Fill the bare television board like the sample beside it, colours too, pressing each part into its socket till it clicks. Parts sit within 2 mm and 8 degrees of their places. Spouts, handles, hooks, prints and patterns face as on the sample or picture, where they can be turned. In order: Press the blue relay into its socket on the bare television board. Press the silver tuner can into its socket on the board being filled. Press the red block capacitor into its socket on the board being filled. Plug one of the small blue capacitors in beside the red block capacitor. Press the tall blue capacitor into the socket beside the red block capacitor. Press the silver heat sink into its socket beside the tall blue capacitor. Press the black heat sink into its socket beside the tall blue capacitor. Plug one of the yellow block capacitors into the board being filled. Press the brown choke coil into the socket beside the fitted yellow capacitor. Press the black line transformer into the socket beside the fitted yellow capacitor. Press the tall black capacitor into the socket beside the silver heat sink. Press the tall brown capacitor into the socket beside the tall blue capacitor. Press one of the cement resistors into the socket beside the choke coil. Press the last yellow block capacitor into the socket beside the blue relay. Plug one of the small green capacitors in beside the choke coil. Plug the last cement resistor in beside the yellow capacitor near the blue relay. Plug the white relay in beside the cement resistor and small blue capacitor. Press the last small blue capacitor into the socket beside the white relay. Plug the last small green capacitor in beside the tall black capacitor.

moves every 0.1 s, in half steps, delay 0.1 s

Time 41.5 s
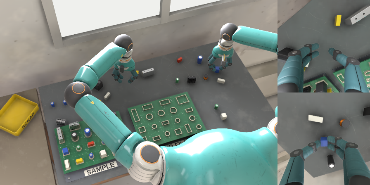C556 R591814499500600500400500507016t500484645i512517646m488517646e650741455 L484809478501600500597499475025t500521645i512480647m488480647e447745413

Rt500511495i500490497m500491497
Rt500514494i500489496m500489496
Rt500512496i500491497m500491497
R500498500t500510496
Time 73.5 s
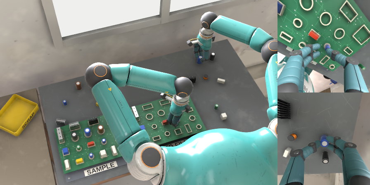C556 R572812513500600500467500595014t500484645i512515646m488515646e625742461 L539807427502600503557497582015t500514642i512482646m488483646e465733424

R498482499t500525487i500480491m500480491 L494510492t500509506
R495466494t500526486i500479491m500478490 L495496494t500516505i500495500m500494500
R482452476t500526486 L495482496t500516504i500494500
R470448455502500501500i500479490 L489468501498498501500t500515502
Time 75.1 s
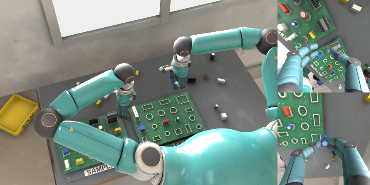C556 R536793456499600503468497595012t500485645i512515646m488515646e610722455 L482790427501600500523500597031t500524645i512477646m488477646e430731373

R444512414e439492486 L432494503499484502500
R447520419499498502500e438492484 L454496501499488502500
R462530438 L477498501
R476534461
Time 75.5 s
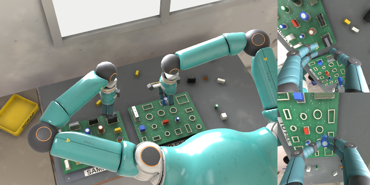C556 R525797439499600503467497594012t500485645i512515646m488515646e598721452 L471789427500600500514500599031t500524645i512477646m488477646e428732365

R489532482500500500500
R495522494502500501500
R500514500
hold
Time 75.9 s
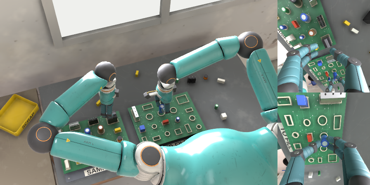C556 R524802437499600504467496594012t500485645i512515646m488515646e594723452 L471789427500600500514500599031t500524645i512477646m488477646e428732365

hold
R500500500
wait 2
R500504500
R500508500498500499500
R500512500
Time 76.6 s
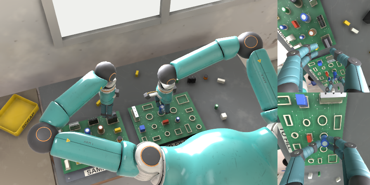C556 R524803437499600504467496594012t500485645i512515646m488515646e595724452 L471789427500600500514500599031t500524645i512477646m488477646e428732365

R498514499
R498516499501500498500
R500516500
R502520501
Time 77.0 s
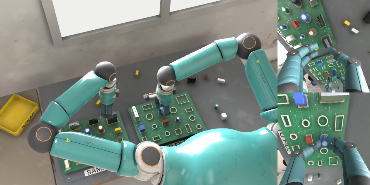C556 R524806437500600503467497594012t500485645i512515646m488515646e593726453 L471789427500600500514500599031t500524645i512477646m488477646e428732365

R502524501
R500530500
R500534500
R500536500
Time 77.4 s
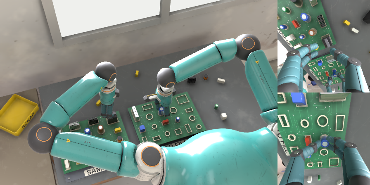C556 R524807437499600504467496594012t500486644i512514645m488515646e593727453 L471789427500600500514500599031t500524645i512477646m488477646e428732366

hold
hold
hold
R502516501t500513495i500489497m500489497 L491490502500508500500t500509500i500491500m500491500
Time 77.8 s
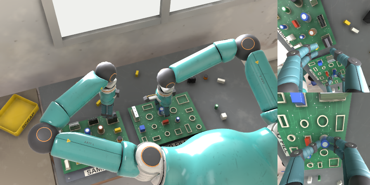C556 R524808437499600504467496594011t500486643i512514645m488515645e593727453 L471789427500600500514500599031t500524645i512477646m488477646e428732366

R502502501t500501500i500499500m500499500e501496498 L480482502500516500500t500510500i500490500m500490500
R500500500t500499500i500501500m500501500e502494499 L466486502500524500500
R500500500498500499500t500498500i500502500m500502500e498500499 L456492499500528500500
Rt500497500i500503500m500503500 L450498500500534500500
